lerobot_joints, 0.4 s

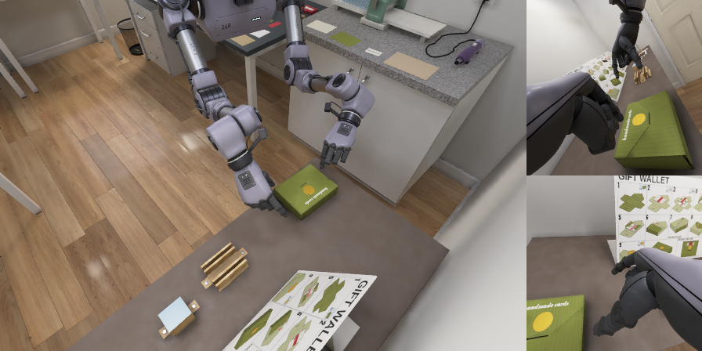R joints 48 1 73 14 -80 27, 722 -216 122, 8 47 -88, 96 -26 -5, 60, tips 15 -4 125, 25 98 126, 5 44 74, -11 40 66, -27 38 59. L joints 42 -16 75 35 -74 -47, 678 -24 108, 24 -39 -89, -48 75 -46, 0, tips 21 -44 80, 20 -47 125, 5 -44 75, -11 -40 66, -27 -37 60. Torso joints 443. Base. Camera 1095 -438 765, -56 28 -78, 47 88 -2
{"right_j1.pos": 47.5, "right_j2.pos": 1.1, "right_j3.pos": 72.9, "right_j4.pos": 13.9, "right_j5.pos": -79.5, "right_j6.pos": 27.2, "right_grip.pos": 63, "right_thumb_x.pos": 15.2, "right_thumb_y.pos": -4.5, "right_thumb_z.pos": 124.6, "right_index_x.pos": 25.1, "right_index_y.pos": 97.5, "right_index_z.pos": 125.5, "right_middle_x.pos": 5.0, "right_middle_y.pos": 43.6, "right_middle_z.pos": 74.3, "right_ring_x.pos": -11.3, "right_ring_y.pos": 40.1, "right_ring_z.pos": 65.7, "right_little_x.pos": -27.1, "right_little_y.pos": 37.6, "right_little_z.pos": 59.2, "left_j1.pos": 41.8, "left_j2.pos": -16.0, "left_j3.pos": 75.2, "left_j4.pos": 35.2, "left_j5.pos": -73.7, "left_j6.pos": -46.9, "left_grip.pos": 0, "left_thumb_x.pos": 20.8, "left_thumb_y.pos": -44.0, "left_thumb_z.pos": 80.2, "left_index_x.pos": 20.4, "left_index_y.pos": -47.1, "left_index_z.pos": 124.5, "left_middle_x.pos": 5.0, "left_middle_y.pos": -43.7, "left_middle_z.pos": 74.6, "left_ring_x.pos": -11.3, "left_ring_y.pos": -39.9, "left_ring_z.pos": 66.1, "left_little_x.pos": -26.9, "left_little_y.pos": -37.1, "left_little_z.pos": 60.1, "t1.pos": 442.7, "forward.pos": 0.0, "left.pos": 0.0, "turn_left.pos": 0.0}

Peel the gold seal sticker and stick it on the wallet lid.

{"right_j1.pos": 47.6, "right_j2.pos": 1.1, "right_j3.pos": 72.8, "right_j4.pos": 13.8, "right_j5.pos": -79.4, "right_j6.pos": 27.2, "right_grip.pos": 62, "right_thumb_x.pos": 15.3, "right_thumb_y.pos": -4.4, "right_thumb_z.pos": 124.6, "right_index_x.pos": 25.7, "right_index_y.pos": 96.7, "right_index_z.pos": 125.5, "right_middle_x.pos": 5.0, "right_middle_y.pos": 43.7, "right_middle_z.pos": 74.4, "right_ring_x.pos": -11.5, "right_ring_y.pos": 39.9, "right_ring_z.pos": 65.5, "right_little_x.pos": -27.4, "right_little_y.pos": 37.9, "right_little_z.pos": 58.9, "left_j1.pos": 37.6, "left_j2.pos": -12.8, "left_j3.pos": 88.3, "left_j4.pos": 37.3, "left_j5.pos": -78.3, "left_j6.pos": -42.3, "left_grip.pos": 0, "left_thumb_x.pos": 21.4, "left_thumb_y.pos": -43.9, "left_thumb_z.pos": 80.8, "left_index_x.pos": 20.3, "left_index_y.pos": -47.6, "left_index_z.pos": 125.0, "left_middle_x.pos": 5.0, "left_middle_y.pos": -43.4, "left_middle_z.pos": 74.8, "left_ring_x.pos": -11.0, "left_ring_y.pos": -39.9, "left_ring_z.pos": 66.5, "left_little_x.pos": -26.8, "left_little_y.pos": -37.1, "left_little_z.pos": 60.3, "t1.pos": 442.7, "forward.pos": -0.1, "left.pos": 0.1, "turn_left.pos": 0.0}
